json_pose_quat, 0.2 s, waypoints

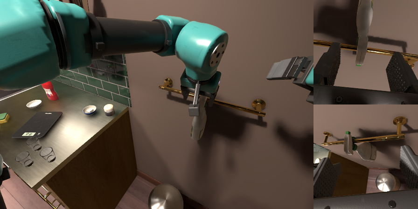R 329 -322 464, 88 -8 -47, -26 -91 -32, 94. L 439 -155 357, 38 -23 -89, 52 85 0, 70. Camera 57 -4 607, 81 -3 -59, -4 -100 0
{"right": {"position": [0.329, -0.322, 0.464], "rotation": [0.072, -0.833, 0.200, -0.510], "gripper": 0.094}, "left": {"position": [0.439, -0.155, 0.357], "rotation": [0.222, 0.265, 0.936, -0.061], "gripper": 0.070}}

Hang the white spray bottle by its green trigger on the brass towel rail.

{"done": true}
